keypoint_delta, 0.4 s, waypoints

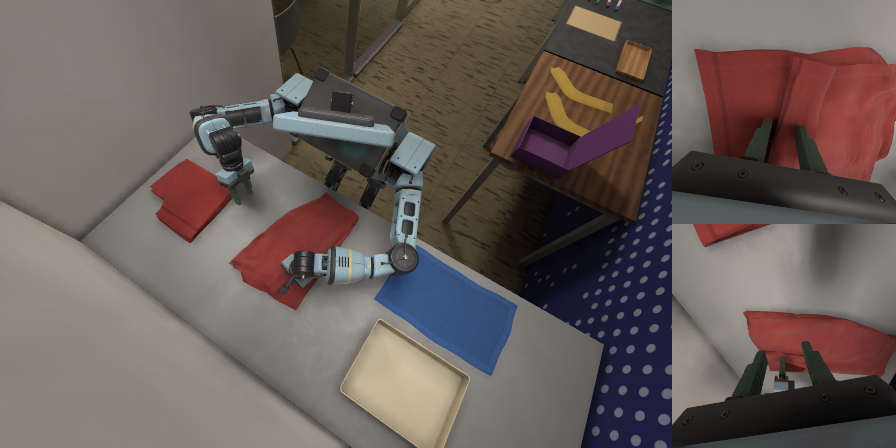R -280 907 525, 9 93 -35, 53 26 81, 48. L -123 1104 303, -28 96 7, -68 -25 69, 34. Base. Camera 1907, 3 90 43, 100 -4 0

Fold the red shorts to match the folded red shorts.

R501500501499499499499500499 L495498505510503490494497506 B500500500
